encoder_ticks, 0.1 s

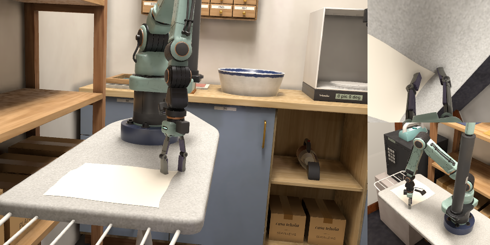R joints -31 46 -14 122 -10 11 -20, 294 112 895, 1 0 -100, -69 72 -1, 36. Camera 1222 235 1179, -98 -11 -19, -12 99 5
1690,2576,1893,3441,1938,2178,1822,36

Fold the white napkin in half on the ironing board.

1692,2585,1895,3438,1935,2173,1822,35
